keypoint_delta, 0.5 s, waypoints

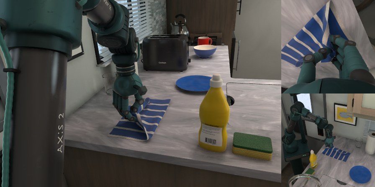R -63 364 641, 0 100 0, -85 0 -53, 0, tips 0 0 140, 35 1 144, 12 11 147, -12 10 147, -35 1 144. Camera 1331, -3 41 91, 100 8 0

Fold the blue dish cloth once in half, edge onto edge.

R482523498500499501500499501t500509495i500501500m500489496r500490496l500501500
